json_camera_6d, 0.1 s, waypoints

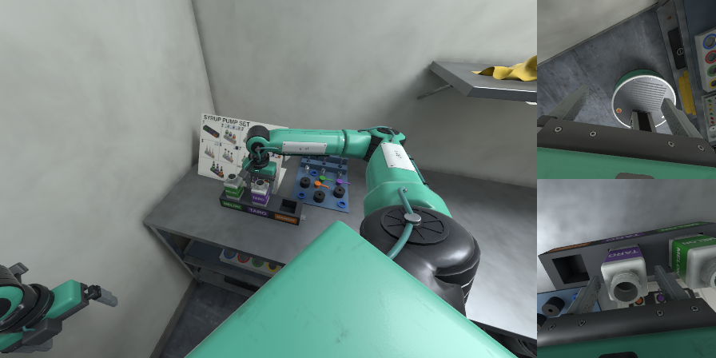R -31 32 687, 0 72 70, -96 -20 20, 82. L -423 321 404, 0 72 70, 77 -44 46, 110. Base. Head -40 44. Camera 632, 0 -72 -70
{"right": {"position": [-0.031, 0.032, 0.687], "rotation": [-0.281, 0.670, -0.687, -0.960, -0.197, 0.201], "gripper": 0.082}, "left": {"position": [-0.423, 0.321, 0.404], "rotation": [-0.637, -0.539, 0.552, 0.771, -0.442, 0.458], "gripper": 0.110}, "base": [0.000, 0.000, 0.000], "head": [-0.690, 0.771]}

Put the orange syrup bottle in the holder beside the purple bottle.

{"right": {"position": [-0.031, -0.018, 0.638], "rotation": [-0.291, 0.668, -0.685, -0.957, -0.203, 0.208], "gripper": 0.082}, "left": {"position": [-0.424, 0.322, 0.404], "rotation": [-0.637, -0.539, 0.551, 0.771, -0.443, 0.458], "gripper": 0.110}, "base": [0.001, 0.000, 0.001], "head": [-0.686, 0.772]}
